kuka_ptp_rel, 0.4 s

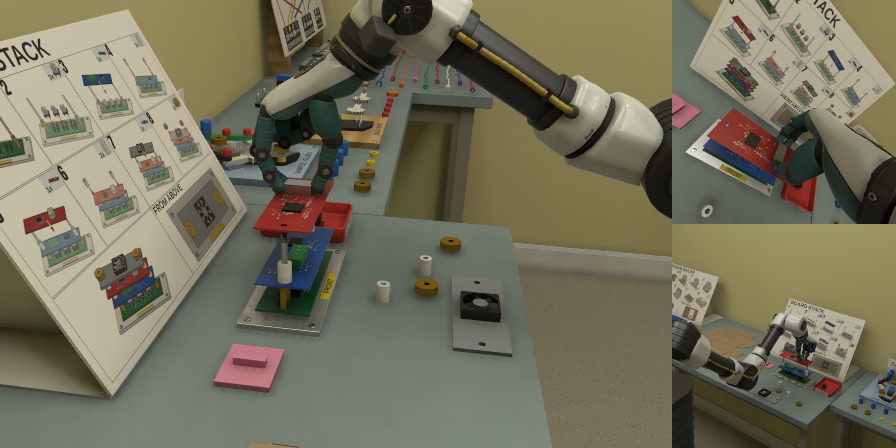R joints 48 12 77 7 -84 3, 652 -332 117, 0 -1 -100, 99 -12 0, 25, tips 15 25 124, 23 65 125, 6 65 126, -10 43 56, -22 42 51. Torso joints 290. Base. Camera 613 376 372, -1 -92 -40, -100 -1 3

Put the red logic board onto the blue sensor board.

PTP_REL {A1 -0.85, A2 -0.09, A3 -0.50, A4 -0.06, A5 1.34, A6 0.03}
GRIP(10.5)
SET_middle({middle_x 0.0, middle_y -1.2, middle_z 0.0})
